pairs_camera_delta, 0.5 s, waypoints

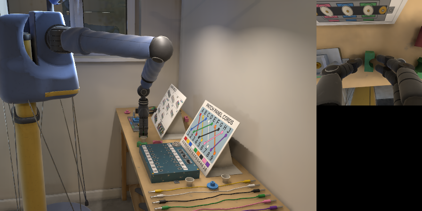R -95 165 1891, -2 96 27, 9 27 -96, 35, tips 0 -30 176, 15 28 178, -15 28 178. Base. Camera 1566, 2 -96 -27

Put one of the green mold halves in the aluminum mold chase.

position x=+0 y=+0 z=+0 rotation rx=+0.1 ry=+0.0 rz=+0.0 grip=-12 thumb thumb_x=+0 thumb_y=+7 thumb_z=+0 index index_x=+0 index_y=-7 index_z=+0 middle middle_x=+0 middle_y=-7 middle_z=+0
